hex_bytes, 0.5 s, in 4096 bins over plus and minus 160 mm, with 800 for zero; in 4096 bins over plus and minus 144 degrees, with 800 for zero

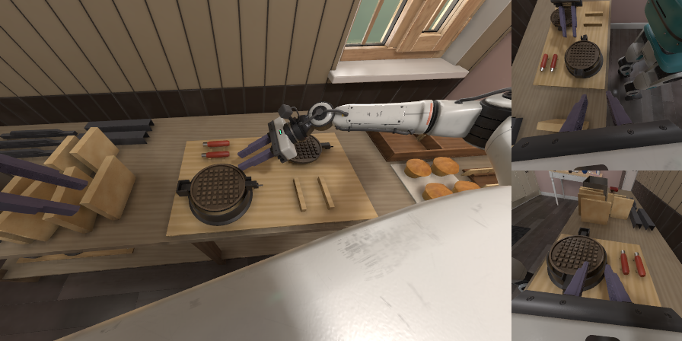R -41 422 347, -81 58 -7, -8 1 100, 40. L -349 292 151, 48 87 14, 29 0 -96, 45. Base. Head -19 54. Camera 534, 0 81 59, 100 0 0

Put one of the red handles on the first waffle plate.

9ACC51AE9800796802B0B800800800800800800A55800800800800800
